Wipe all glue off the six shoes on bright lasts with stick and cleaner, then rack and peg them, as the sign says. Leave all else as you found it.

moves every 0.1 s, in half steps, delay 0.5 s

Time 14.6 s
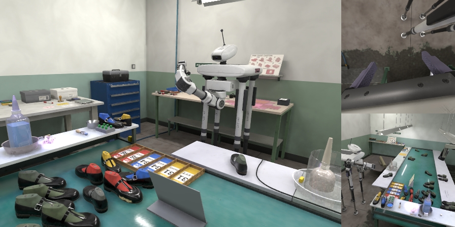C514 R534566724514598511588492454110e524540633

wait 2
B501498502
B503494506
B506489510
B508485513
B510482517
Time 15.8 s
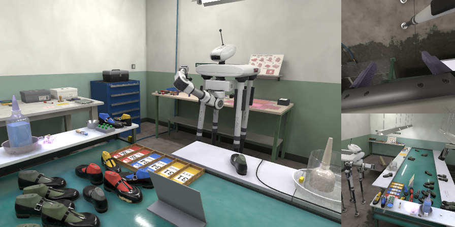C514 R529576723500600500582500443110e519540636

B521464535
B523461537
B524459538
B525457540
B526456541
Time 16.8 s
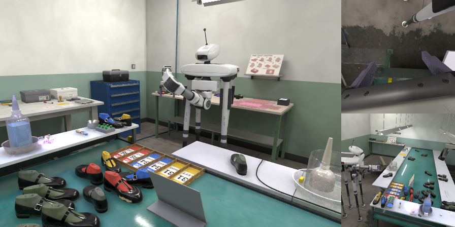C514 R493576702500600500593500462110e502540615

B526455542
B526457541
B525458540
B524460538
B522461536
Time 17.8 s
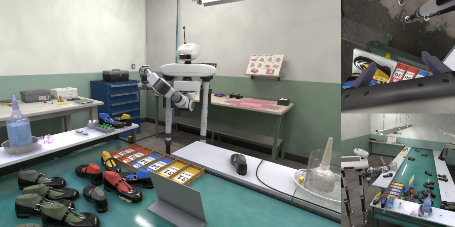C514 R452576661500600500600500492110e487540581

B512479519
B509483516
B507487512
B505491508
B503495504
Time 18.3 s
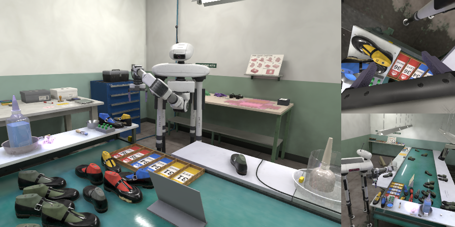C514 R440576644500600500600500503110e484540568

hold
hold
hold
hold
R482506480500480500478
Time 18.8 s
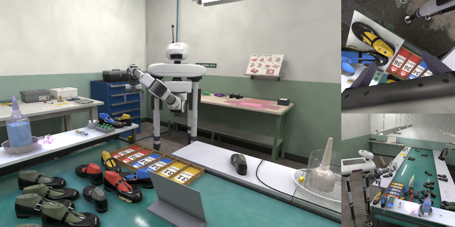C514 R435576635500600500600500508110e483540561

R460512457500458500500
R438518432500434500500
R422520417500418500500e505514491
R414522410500408500500e495520492
R413526408499406502500e493510497
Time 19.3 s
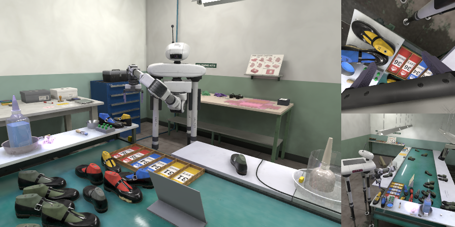C514 R435576634500600500600500508110e482540561

R415524408499408502500e489504502
R420522412499412502500e475520499
R433518428499428502500e474520501
R451514449497448501500
R474506473497472501500
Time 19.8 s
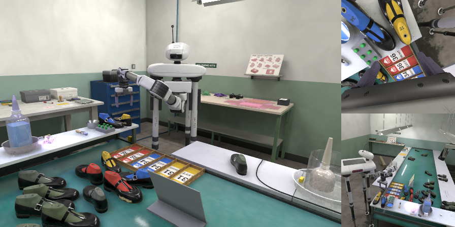C514 R419580618501600501578499562088e485541559

hold
hold
hold
R504516482500508500493
R508536460500516500500
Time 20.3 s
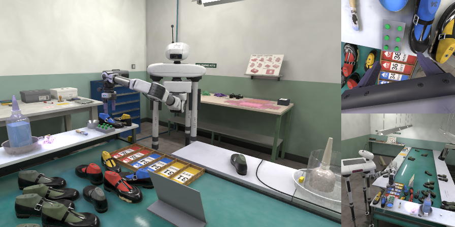C514 R400586598500600500521500598088e480544560

R516558434500524500500
R519568420500530500500
R523576410500532500500
R524578407500534500500
R522578406500534500500
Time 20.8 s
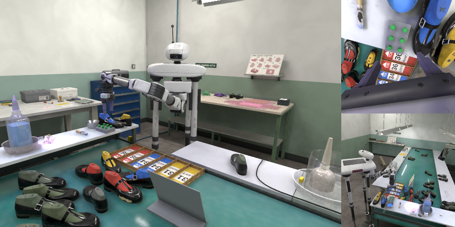C514 R399587596500600500518500598088e480544560

R522578406500534500500
R522578408500534500500
R524578408500534500500
R523576410498534499500
R522572414497532501500
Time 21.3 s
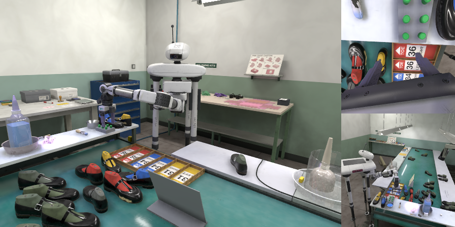C514 R404604576500600500543500590081e490557551

R518558430500526500500
R513542449500518500500
R505520474498510499500
hold
hold
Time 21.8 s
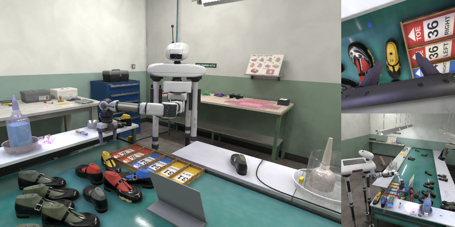C514 R409624552500600501568499573081e500569547

R499500502
hold
hold
R500534500
R500566500500502500500
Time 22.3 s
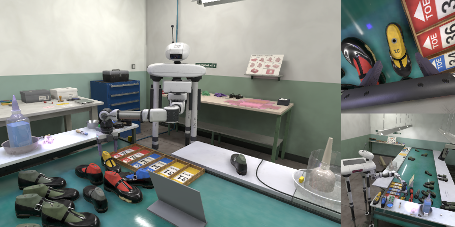C514 R412634541500600500578500563081e502574546

R500578500
R500564500500502500460
R500542500499500502460
R500520500499500502460
R500506500500500500460
R500500500500500500460
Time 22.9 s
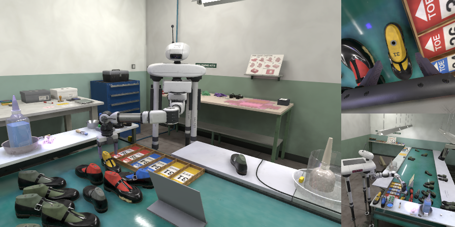C514 R412640541501600500578500563081e502577546

R500500500500500500490
R500500500500500500490
R500500500500500500490
hold
hold
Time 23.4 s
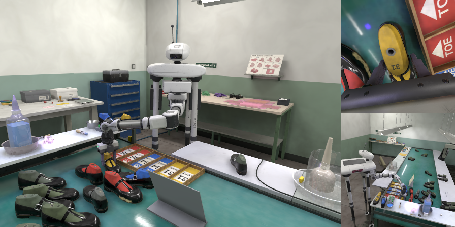C514 R412650541500600500578500562058e502582546

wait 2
R500490500
R502478501
R508458501
R524444505500498500500
R559440509500496500500e563478496
R596450517500494500500e597480498
R620470522500494500500
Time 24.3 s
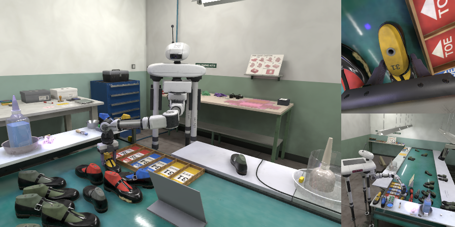C514 R412650541500600500578500562058e502582546

R628488524501494498500
R630496523501494498500
R630498523501494498500
R632500524501492498500
R632500524503492499500
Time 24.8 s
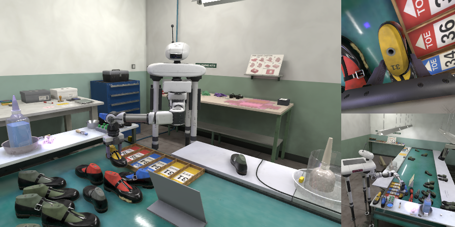C514 R423638543500600500577501564058e514577545

R632500524502494501500e629508567
R630500523500494500500
R630500523501494498500
R630500523501492498500
R630498523501492498500
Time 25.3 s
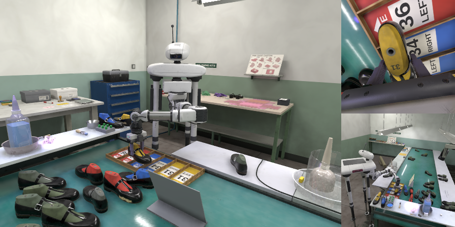C514 R456636548500600499573501568058e547574551

R632498524500494500500
R630498523500494500500
R630500523501492498500
R626500522501492498500e556504641
R620500522501494498500e543510636
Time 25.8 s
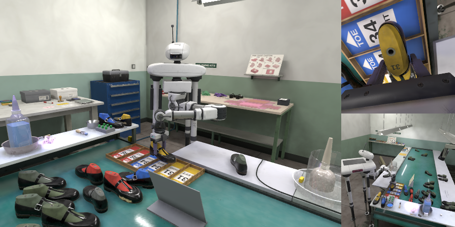C514 R490637554500600500569500572058e578575572

R598498518500496500500e525508610
R572498512e512498577
R538498506498498499500
hold
hold
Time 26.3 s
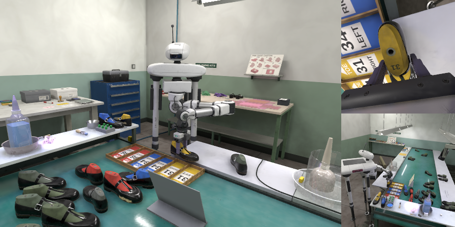C514 R523637559500600500564500577058e600575607

R498498499501500498500
R500498500
R500500500
R500510500
R500524500500500500510
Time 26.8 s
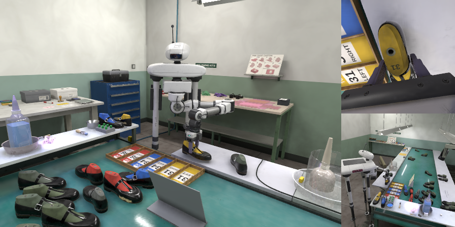C514 R539637562500600499562501578058e604576625

R500520500500500500509
hold
R500498500
hold
hold
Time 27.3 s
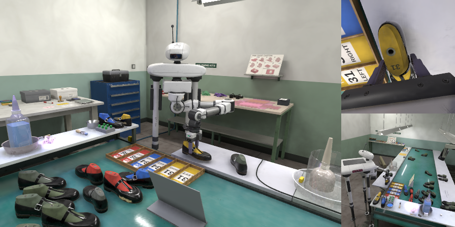C514 R539638562501600500562500578058e604576624

hold
hold
R500466500
R496430500
R475406504
R446408507500500500514
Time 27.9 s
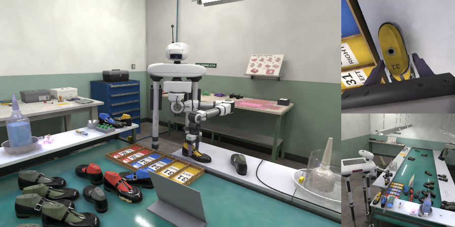C514 R539641562501600500562500578067e604578624

R412426512
R387448515
R374466517
R370476517500502500500
R368478517
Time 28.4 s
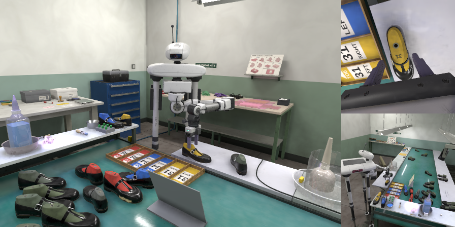C514 R535627562501600499562500578067e603571624

R369480519501502503500
R368480521
R369480526e387474385
R370478533e377490390
R373478538499502502500e370506398
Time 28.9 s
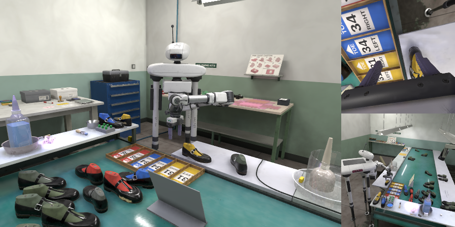C514 R506615567502600499563500578081e594558598

R378476546e363504415
R383476556e360492435
R389476567502502501500e355498448
R395474576e355492465
R402474585e356502474
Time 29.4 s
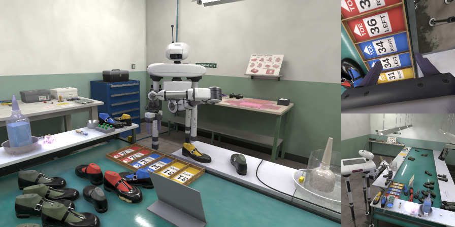C514 R473610574501600500563500577081e566549568

R411474595499502502500e357496489
R421476603e361498501
R430474608e360498514
R434474612e368490527
R434476612502502501500e368494538
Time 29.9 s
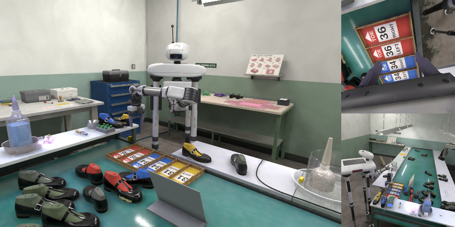C514 R444603591501600500564500576081e529548552

R437480611e372502546
R441488606e384498553
R454504583e416494548
R469516555499502502500
R486516525
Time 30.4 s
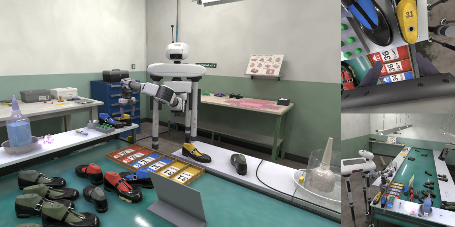C514 R425597618501600500565500576081e493547554

hold
hold
hold
R502528501
R504556501
